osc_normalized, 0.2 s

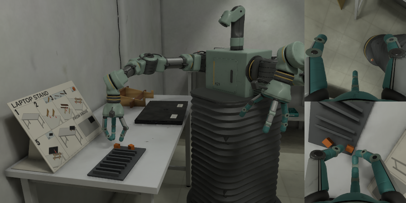R 682 -60 808, 14 10 -98, 57 -82 0, 22, tips 0 -39 146, 8 4 147, -7 4 147. L 305 390 919, 31 -15 -94, 16 -97 20, 142, tips 0 82 147, 70 -41 147, -71 -41 146. Base. Camera 1040 931 1245, -47 -84 -27, -86 50 -5

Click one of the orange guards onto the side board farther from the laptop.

[-0.004, -0.005, -0.093, 0.005, 0.005, 0.000, 0.71, 0.000, 0.000, 0.000, 0.000, 0.000, 0.000, 0.000, 0.000, 0.000, 0.000, 0.000, 0.000, 0.000, 0.000, 0.000, -1.00, 0.000, 0.000, 0.000, 0.000, 0.000, 0.000, 0.000, 0.000, 0.000, 0.000, 0.000, 0.000]
